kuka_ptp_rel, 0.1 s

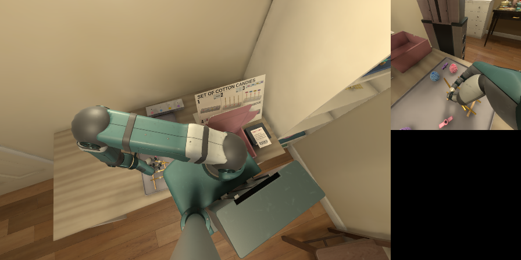R joints -55 65 101 52 -111, 260 222 88, 27 -60 -76, -95 -7 -29, 3, tips 15 34 124, 16 59 125, 6 44 66. Torso joints 795. Base. Head -30 66. Camera -8 144 943, 36 -20 -91, -49 -87 0

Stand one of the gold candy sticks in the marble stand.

PTP_REL {A1 3.75, A2 -2.43, A3 2.32, A4 -3.62, A5 0.00}
GRIP(0.0)
SET_index({index_x -0.1, index_y -1.0, index_z 0.0})
SET_middle({middle_x 0.0, middle_y 0.2, middle_z -1.2})
